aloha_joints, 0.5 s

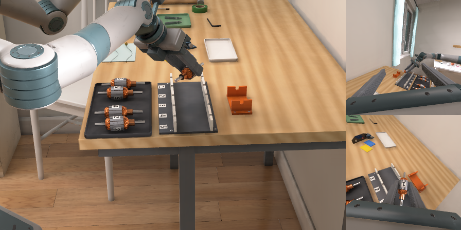R joints 83 49 -81 107 -113 54 16, 737 -181 104, 58 39 -72, 68 -72 16, 34. L joints 47 32 5 100 -76 83 -17, 646 239 324, 33 -94 -7, -91 -33 23, 128. Torso joints 583. Camera 482 -1524 660, 14 88 -45, 99 -16 -2
[0.816, 0.562, 0.092, 1.745, -1.324, 1.442, -0.296, 1.00, 1.452, 0.862, -1.419, 1.860, -1.971, 0.948, 0.272, 0.27, 0.583]

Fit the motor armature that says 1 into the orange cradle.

[0.820, 0.563, 0.092, 1.744, -1.323, 1.442, -0.293, 1.00, 1.444, 0.744, -1.376, 1.407, -1.462, 0.913, -0.665, 0.19, 0.581]
